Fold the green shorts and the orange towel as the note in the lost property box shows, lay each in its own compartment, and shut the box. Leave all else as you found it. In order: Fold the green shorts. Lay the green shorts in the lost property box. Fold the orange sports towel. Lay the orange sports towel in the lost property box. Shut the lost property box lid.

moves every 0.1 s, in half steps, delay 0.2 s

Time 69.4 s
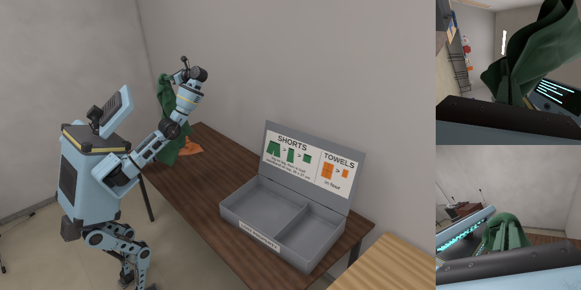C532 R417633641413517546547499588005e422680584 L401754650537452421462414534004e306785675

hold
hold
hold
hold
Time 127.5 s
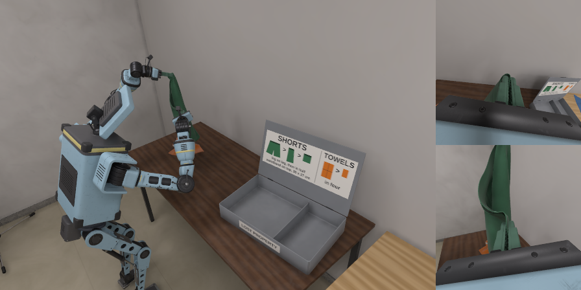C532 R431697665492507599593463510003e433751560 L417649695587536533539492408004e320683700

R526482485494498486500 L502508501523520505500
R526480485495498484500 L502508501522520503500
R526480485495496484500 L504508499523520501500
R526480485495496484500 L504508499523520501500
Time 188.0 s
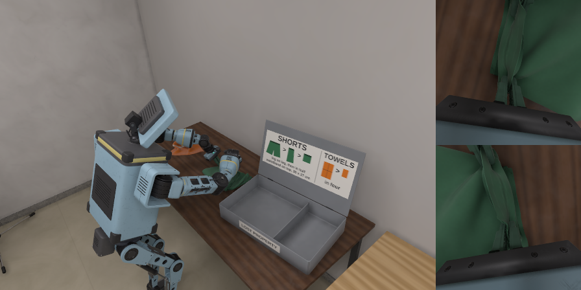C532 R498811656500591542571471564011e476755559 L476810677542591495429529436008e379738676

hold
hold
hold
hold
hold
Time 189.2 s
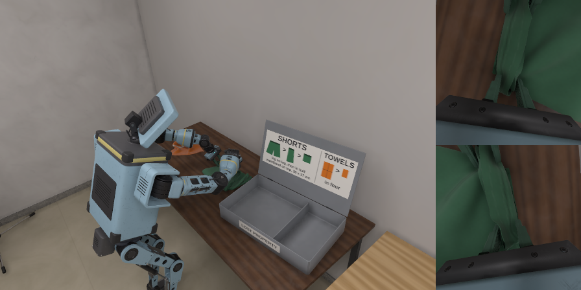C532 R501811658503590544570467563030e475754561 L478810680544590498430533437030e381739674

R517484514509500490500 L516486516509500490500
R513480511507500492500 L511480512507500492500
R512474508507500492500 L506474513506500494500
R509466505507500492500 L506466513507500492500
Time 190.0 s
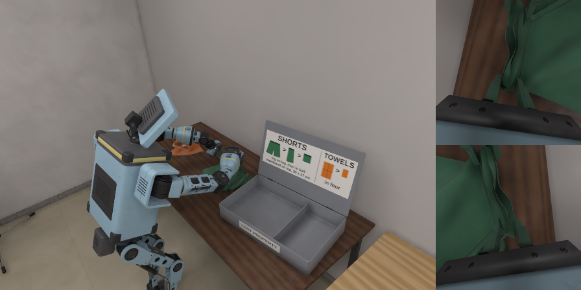C532 R508801663514583554565451558030e478753558 L484800686555583508435549442030e379734677

L500496500
hold
hold
hold
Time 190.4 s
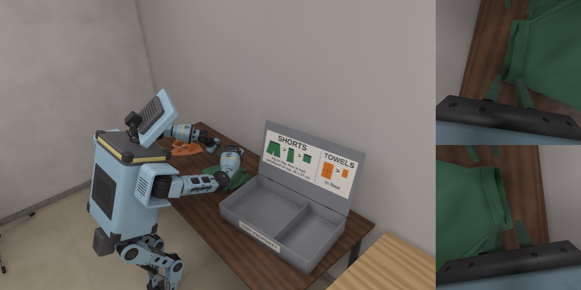C532 R508798663515583555564450558030e478752558 L484797686556582508435550442030e378732678

hold
hold
R490492480495502503540 L487492489498498506540
R479484460488504505540 L472486476496498513540
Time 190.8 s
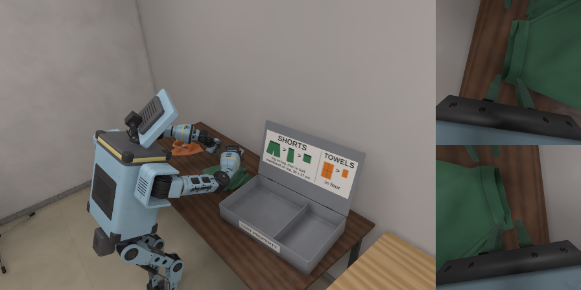C532 R508798663515583555564450558030e478752558 L484797686556582508435550442030e378732678

R469478440482504509540 L459480464492496518540
R460478428477504512530 L451482455491496522530
R457484423477504512500 L448486452490496524500
R456494421477502512500 L445496449490496524500e491478508
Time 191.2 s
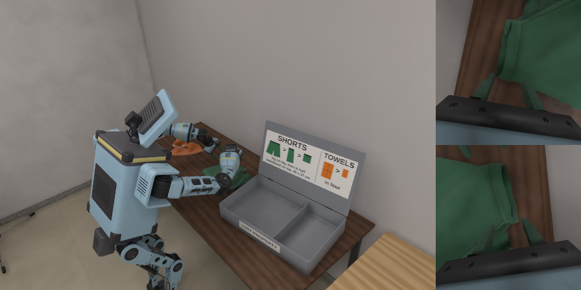C532 R503794653512588546568459561072e482752550 L477794680547588506432541439072e376728681

R454504420477502512500 L445502449491498522500e491480508
R452510421479502512500 L445508449491498520500
R452518420480502510500 L446514447493498521500
R456520423480502510500 L449516448493498521500
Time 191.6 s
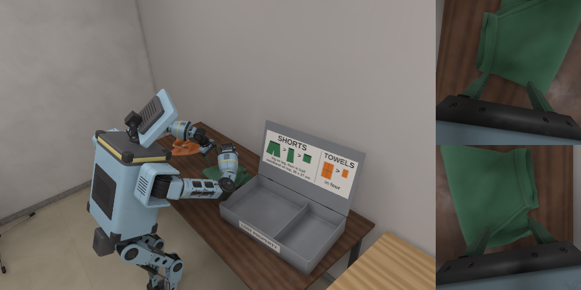C532 R493793636505595531572475564080e485754541 L465793669531595501428525436080e373724683

R461522437482500509500e506506468 L459516457493500517500
R470520455487500506500 L470516469494500511500
R485512476 L484510484
L495502496499500502500
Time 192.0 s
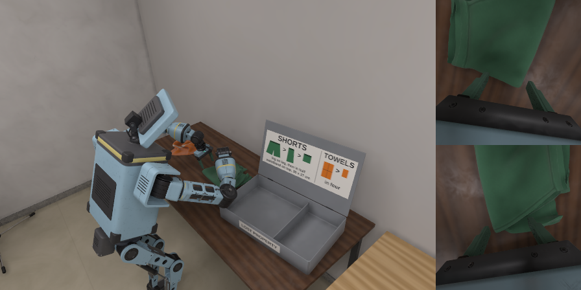C532 R484797622499598519574487566080e487756534 L455797659519598497426512434080e372725683

L500500500499500502500
L502500501
hold
R500502500 L500500500
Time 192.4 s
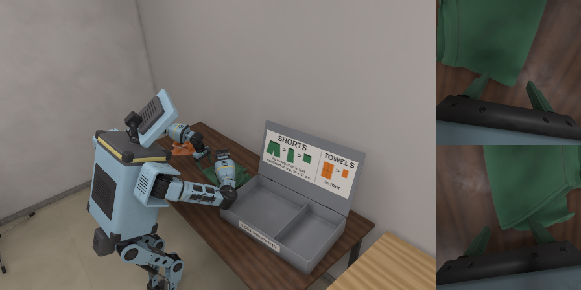C532 R483798620499598517574489566080e487757533 L454798658517598496426510434080e373725683

R499510502 L500510500
R499522502 L502524501
R497536503 L503536499
R497546503 L503544499e509518492
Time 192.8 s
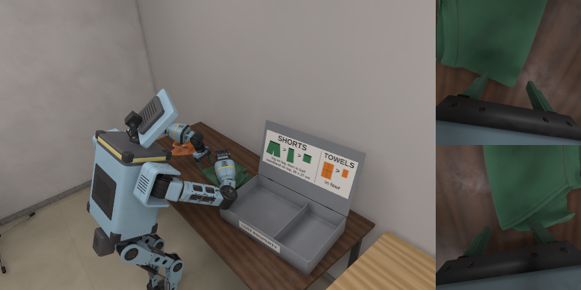C532 R483800620499598518574489566080e486758533 L454799658517598496426510434080e373727682

R498548506 L502548501e509518492
R499546504 L502546501
R499536504 L502538501
R499524504 L500526500
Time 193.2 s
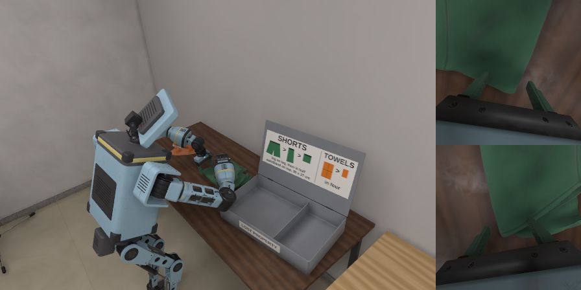C532 R482810621498598517574490566080e484762533 L454809658517599496426510434080e375731681

R497514501 L500514500
L500504500
hold
hold
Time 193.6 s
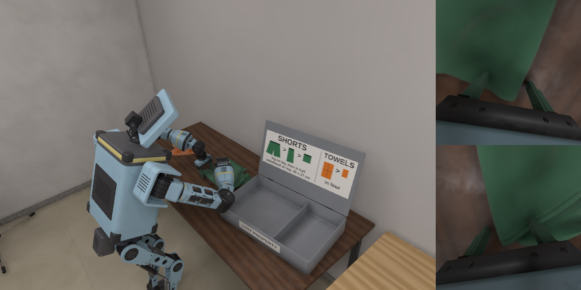C532 R482814621499598517574489566080e483763534 L455813658517598496426510434080e375733680

R500504500 L500504500
R500506500 L500506500
R500506500 L500506500
hold
hold
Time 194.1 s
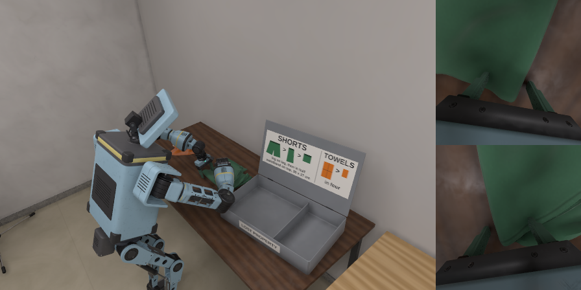C532 R482815621499598517574489566080e483763534 L455814658517598496426510434080e375734680

hold
R500504500 L500504500
R500506500 L500506500
R500506500
hold
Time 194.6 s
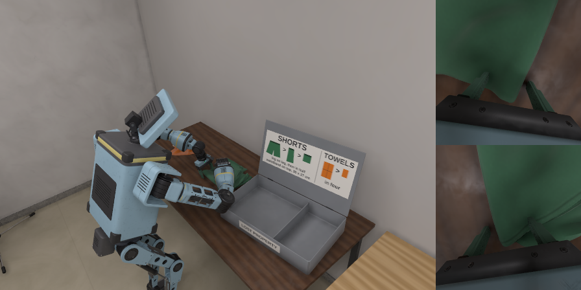C532 R482816621499598518574489566080e482763534 L455815658517598496426510434080e375734680

hold
R502504501500500500460 L500504500500500500460
R502504501500500500460 L499504502500500500460
R502504501500500500460 L499504502500500500460
R498502499500500500460 L500504500500500500460
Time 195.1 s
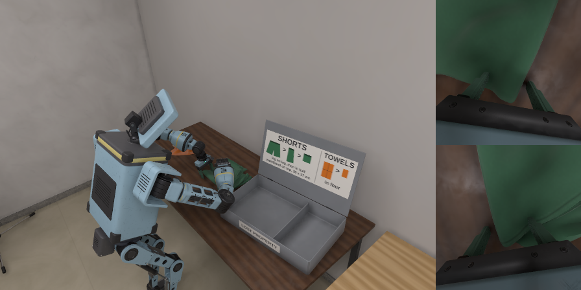C532 R482816621499598517574489566069e482763534 L455815658517598496426510434071e375734680

R498502499499500502490 L499504497500500500490
R499504497497500501490 L499504497499500502490
R501506498498500499490 L498506499499500502490
R502504501500500500490 L499504502499500502490
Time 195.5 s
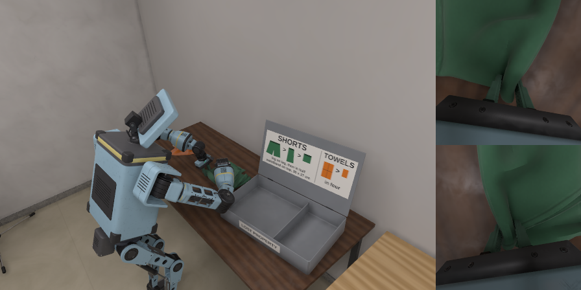C532 R482816621498598518574489566030e482763534 L455814658518598497426511434033e375734680

R500506500499500502491 L498506499499500502490
R501506498499500502490 L500506500500500500490
R501504498500500500490 L499506502500500500490
R501506498498500499493 L497508501499500502490
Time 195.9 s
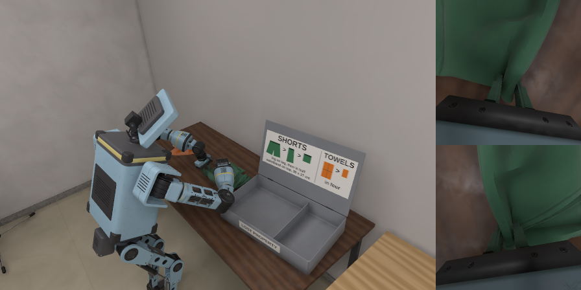C532 R482816621499598518574489566015e482763534 L455814658518598497426511434020e375734680

R503506499497500501493 L497506501499500502490
R503508499497500501494 L497508501499500502492
R503506499500500500494 L497508501499500502492
R503506499500500500494 L497508501499500502493
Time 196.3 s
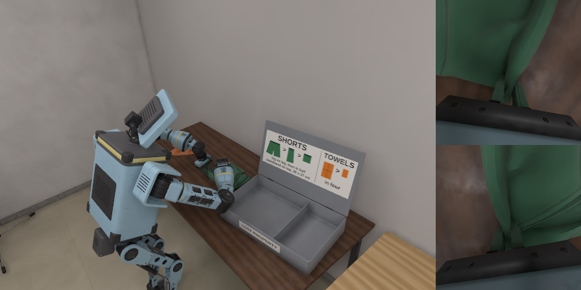C532 R482815621498598518574489566011e482763534 L455814658518598497426511434015e375734680

L497510501499500502493
L497510501499500502494
L496510501499500502494
L496510501499500504494
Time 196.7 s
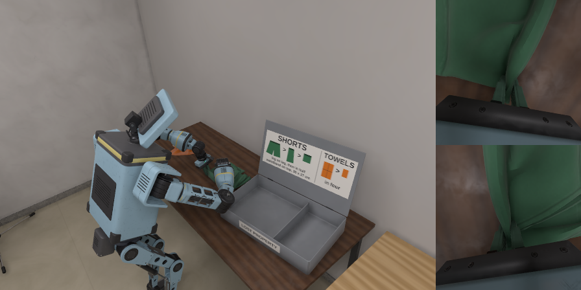C532 R482815621498598518574489567011e482763534 L455814658518598497426512434012e375734680

hold
hold
R504490501499504497500 L497492501502502501500
R506470502499506496500 L499472504503504499500
R507446504502506494500 L502448507505506497500
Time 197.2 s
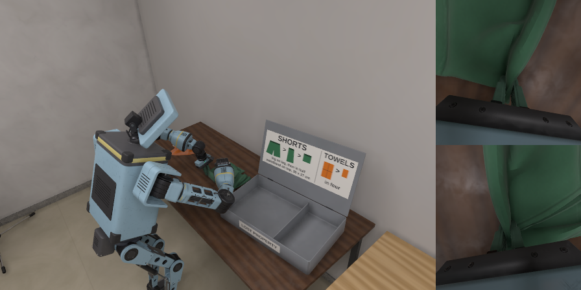C532 R482815621498598518574489566011e483763534 L455814658518598497426511434012e375734680

R506430506504508493500 L506430506506508496500e497454510
R508422507505508491500 L508422507508508496500
R510424509503506490500 L510424509508506494500
R515426513503502490500 L511426512508502494500
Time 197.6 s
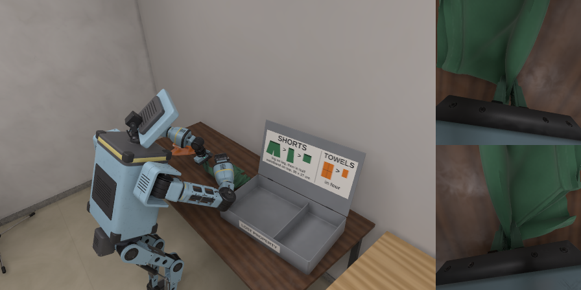C532 R484802623504598520577484562010e485758535 L456802659520598500423516438011e374725682

R516426516505500491500 L513424513509498492500
R518426516506498489500 L515424513509496492500
R520426517506498487500 L515424513509496492500e497456501
R518426516506498487500 L513426513509496492500e498454499
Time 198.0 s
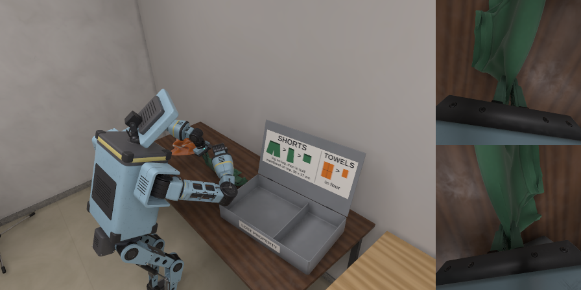C532 R487786625512597523577476560010e488751538 L458785662525597506424524440011e372717683

R515424513506498489500 L511426510511496491500e496456499
R510424507506498489500 L506424506511496491500
R506426502505498491500 L504424501509496492500
R504426499507498492500 L505424497506498494500
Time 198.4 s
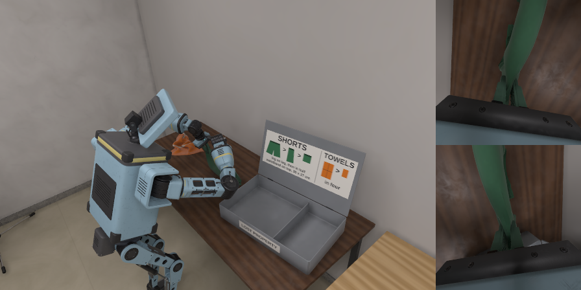C532 R490769629520594528573467560010e490744541 L461769664531594514427533440010e371707683

R506424496506498494500 L506424496506498494500
R506424494504498493500e515452499 L508424494506498494500e501458490
R509424492504498493500e517436493 L507424492506496494500e502456488
R509424492504498493500e516434488 L506422489506496494500e502458486
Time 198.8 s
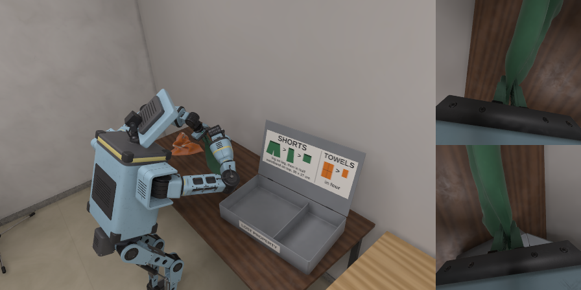C532 R491753628524592532570460560010e493735542 L462752664535591520430540440010e371699682

R509426492504498493500e513434487 L506424487506498494500
R507442492504500495500e507452490 L504442489506498496500
R506454494504500495500 L502456492505498497500
R503480497 L501478496
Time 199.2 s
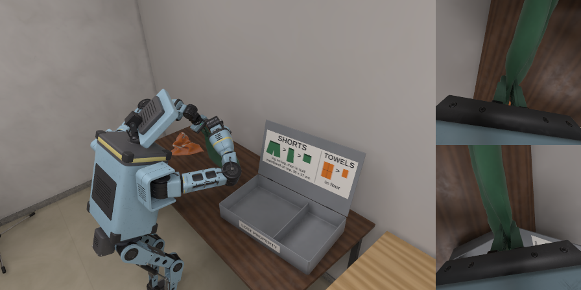C532 R493737627529589535567454559010e495722539 L463736661539589524434546441010e371691679

hold
R500500500
hold
hold
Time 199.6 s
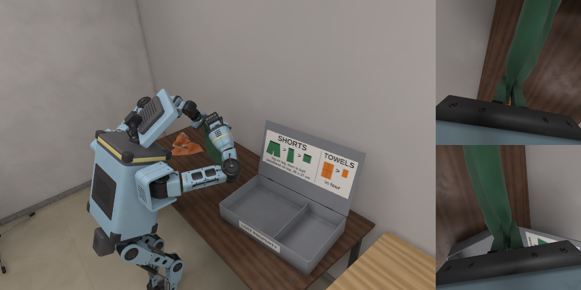C532 R494733626531588536566453559010e495720539 L463732661539588526434547441010e372689678

hold
hold
hold
R501500498
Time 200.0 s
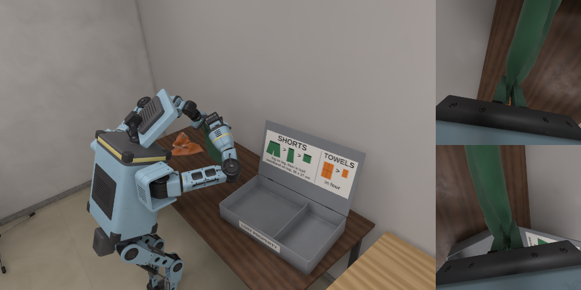C532 R494733626531588536566453559010e495720539 L463732661539588526434547441010e372689678

hold
hold
hold
hold
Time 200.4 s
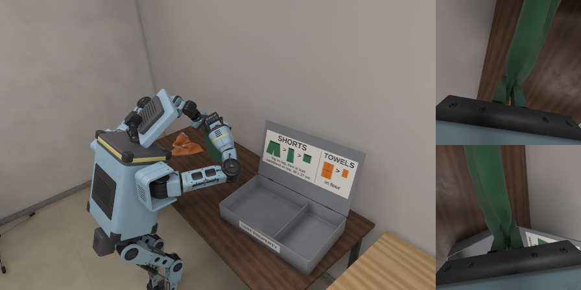C532 R494733626531588536566453559010e495720539 L463732661539588526434547441010e372689678

hold
hold
hold
hold
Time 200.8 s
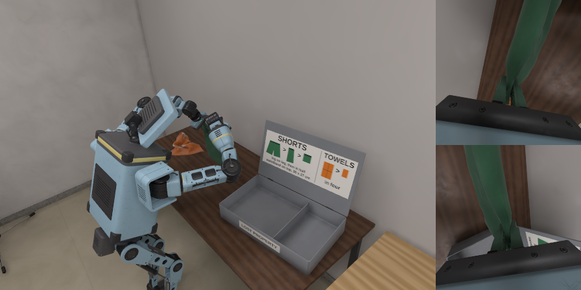C532 R494733626531588536566453559010e495721539 L463732661539588526434547441010e372689678

hold
hold
hold
hold
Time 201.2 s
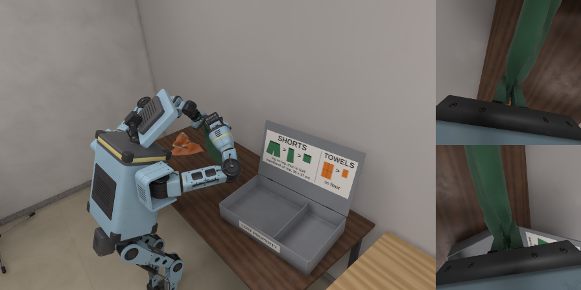C532 R494733626531588536566453559010e495721539 L463732661539588526434547441010e372689678

hold
hold
hold
hold
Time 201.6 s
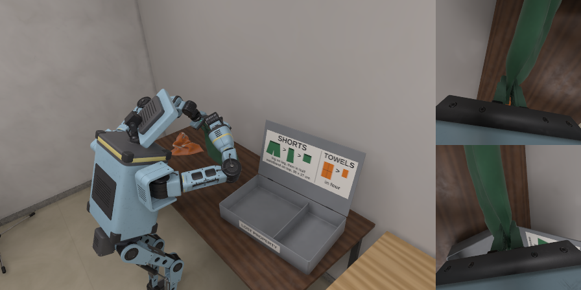C532 R494733626531588536566453559010e495721539 L463732661539588526434547441010e372689678

hold
hold
hold
hold
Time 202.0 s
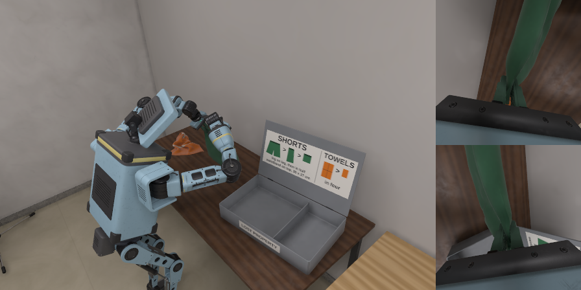C532 R494733626531588536566453559010e495721539 L463732661539588526434547441010e372689678

hold
hold
hold
R503466503500494500500e501474503 L497464497501494498500
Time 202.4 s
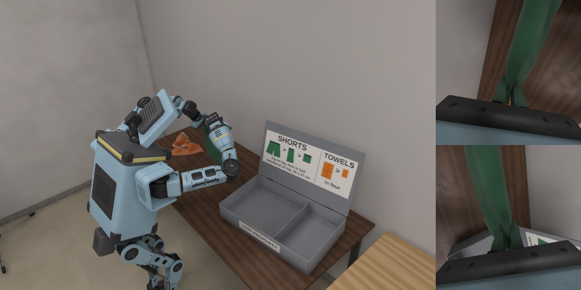C532 R494733626531588536566453559010e495721539 L463732661539588526434547441010e372689678

R506438506500490500500e501446498 L496436494501490498500
R503450503e499454496 L496450494
R500482500500498500500e500482500 L497484497500498500500
L499504502
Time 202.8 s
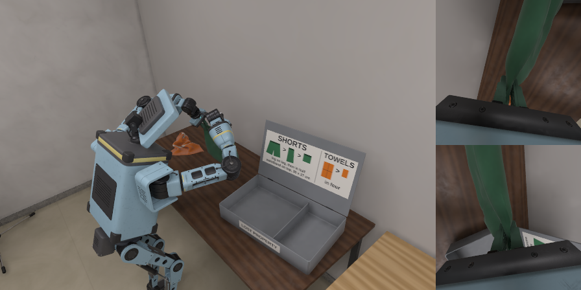C532 R495724627529588538563453562010e495712539 L463723660539588528437547438010e372684676

hold
hold
hold
L499500497
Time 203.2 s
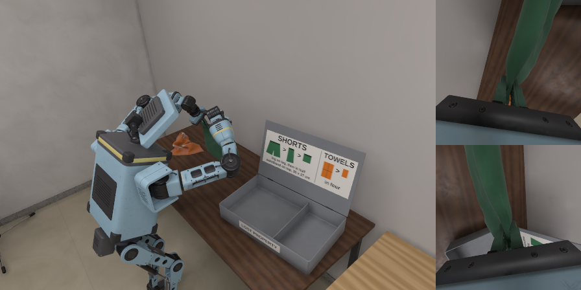C532 R495724627529588538563453562010e495713539 L463723660538588528437547438010e372685676

R501500498
hold
hold
hold
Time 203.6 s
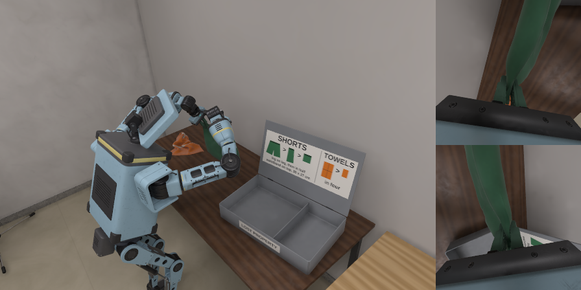C532 R495724626529588538563453562010e496713539 L462723660538588528437547438010e372685676

hold
hold
hold
hold
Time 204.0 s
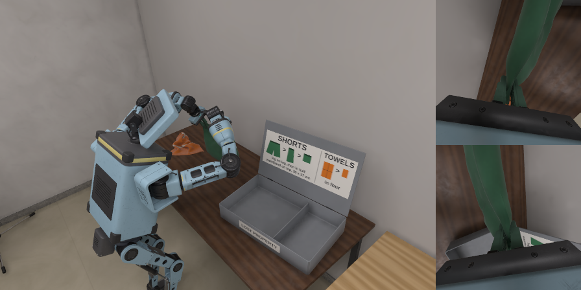C532 R495724626529588538563453562010e496713539 L462723660538588528437547438010e372685676

hold
B500498500
B500495500
B500492500
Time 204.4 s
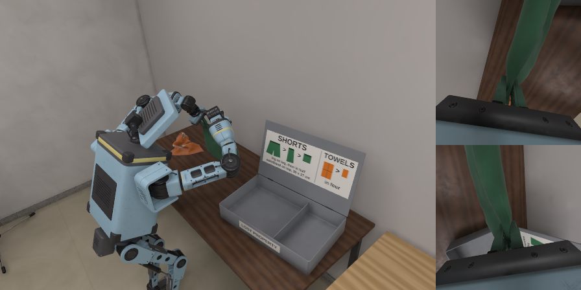C532 R495724626529588538563453562010e496713539 L462723660538588528437547438010e372685676

R501500498 B500489500
B500486500
B500482500
B500479500
